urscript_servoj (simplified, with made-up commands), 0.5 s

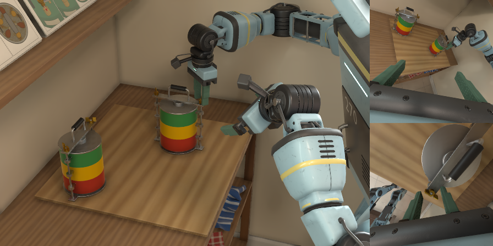R joints 81 68 -70 101 -98 91 8, 445 -412 208, 1 0 -100, 40 -92 0, 39. L joints 77 44 -39 132 84 -71 -139, 390 71 438, 33 -77 -55, -71 -59 38, 110. Torso joints 497. Base. Camera 579 1136 1074, -4 -85 -53, -100 5 0
right: servoj([1.4062, 1.1787, -1.2159, 1.7638, -1.7167, 1.5941, 0.1454])
right: rq_move(164)
left: servoj([1.3355, 0.7743, -0.6840, 2.3094, 1.4637, -1.2320, -2.4308])
left: rq_move(0)
set_torso([0.497])
set_base([0.000, 0.000, 0.0000])

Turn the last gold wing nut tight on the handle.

right: servoj([1.4457, 1.1823, -1.2609, 1.7629, -1.7036, 1.5837, -0.8864])
left: servoj([1.3395, 0.7737, -0.6825, 2.3103, 1.4648, -1.2338, -2.4291])
set_base([0.000, 0.000, 0.0002])
